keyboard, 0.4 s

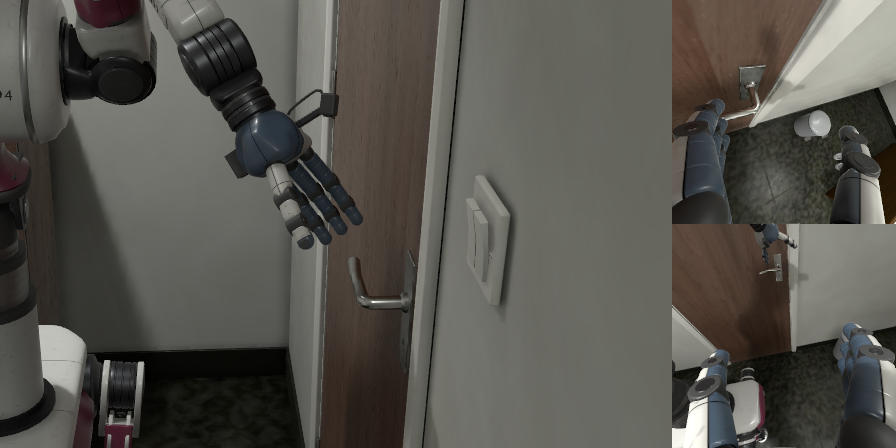R -583 453 1100, 90 44 -3, -3 0 -100, 126, tips 0 -75 145, 23 74 147, 0 74 147, -23 74 147. L 5 504 1088, 55 73 -41, -27 -31 -91, 126, tips 0 76 145, 23 -74 147, 0 -74 147, -23 -74 147. Camera 1623, 2 42 91, 100 -4 0

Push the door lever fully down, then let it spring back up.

L> d8 r1 w10 i7 q13 j9
